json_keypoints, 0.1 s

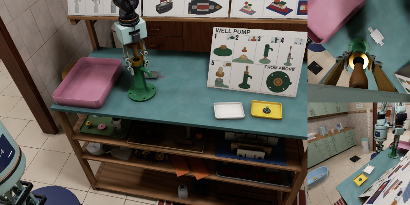R 551 561 163, 0 0 -100, 75 66 0, 55. Base. Camera 981 -469 935, -25 69 -67, 96 25 -11
{"arm": {"points": [550.8, 561.5, 282.9, 522.9, 535.8, 163.0, 579.2, 585.9, 162.9]}, "base": [0.0, 0.0, 0.000]}

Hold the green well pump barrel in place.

{"arm": {"points": [551.4, 560.9, 282.9, 514.6, 527.9, 163.0, 588.7, 592.8, 162.9]}, "base": [-0.1, 0.0, 0.000]}
